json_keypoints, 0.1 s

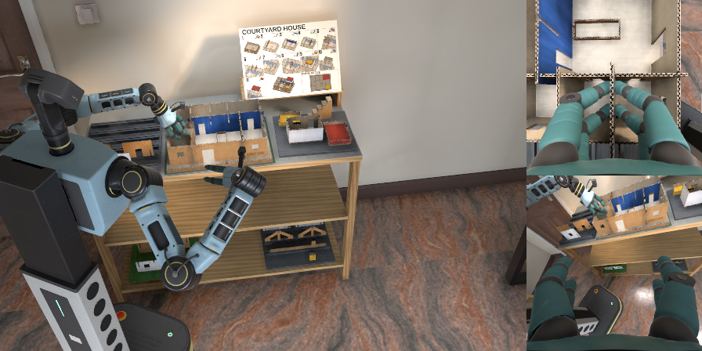R 283 -396 271, 57 62 -54, 55 -78 -32, 112, tips 19 -66 131, 19 66 131, -19 66 131, -19 -66 131. L 608 -17 109, 25 -36 -90, -87 -49 -4, 0, tips 19 4 130, 19 -9 130, -19 -8 130, -19 6 130. Base. Camera -776 -1012 1307, 69 32 -65, 39 -92 -4
{"right": {"points": [214.3, -470.6, 335.0, 246.9, -345.0, 291.4, 318.7, -447.2, 249.6], "thumb": [18.6, -65.8, 131.2], "index": [18.6, 65.7, 131.2], "middle": [-18.6, 65.7, 131.2], "ring": [-18.6, -65.7, 131.2]}, "left": {"points": [578.0, 26.6, 216.6, 599.4, -22.1, 108.5, 616.8, -12.2, 109.4], "thumb": [19.1, 4.4, 130.1], "index": [18.6, -8.8, 130.4], "middle": [-18.6, -7.8, 130.3], "ring": [-18.6, 5.5, 129.8]}, "base": [0.0, 0.0, 0.000]}

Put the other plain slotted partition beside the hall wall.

{"right": {"points": [214.6, -470.5, 335.1, 247.1, -344.9, 291.5, 318.9, -447.0, 249.6]}, "left": {"points": [578.1, 26.6, 208.8, 599.5, -22.0, 100.8, 616.9, -12.1, 101.7], "thumb": [18.1, -19.6, 113.1], "index": [18.6, 27.2, 102.4], "middle": [-18.6, 28.1, 103.6], "ring": [-18.6, -27.8, 103.3]}, "base": [0.0, -0.2, 0.000]}
